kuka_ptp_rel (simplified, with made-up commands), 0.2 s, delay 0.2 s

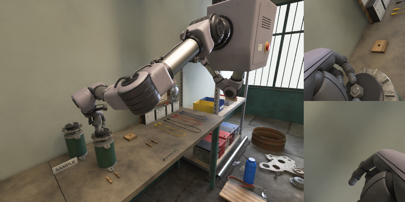R joints 9 14 136 30 -56 -4, 543 -221 483, 71 28 -64, 60 25 76, 22, tips 15 21 124, 23 72 125, 5 44 74, -11 40 66, -27 37 60. L joints -6 61 95 83 -57 -39, 436 514 210, -2 1 -100, -81 59 2, 13, tips 16 -27 108, 23 -66 109, 5 -44 74, -11 -40 66, -27 -38 59. Torso joints 628. Base. Camera -262 751 556, 73 -62 -29, -66 -75 -6

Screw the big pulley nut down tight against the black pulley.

R: PTP_REL {A1 0.05, A2 -0.04, A3 -0.04, A4 0.00, A5 -0.01, A6 -0.03}
L: PTP_REL {A1 -1.85, A2 -4.30, A3 3.51, A4 -21.48, A5 -3.22, A6 27.87}
L: GRIP(13.6)
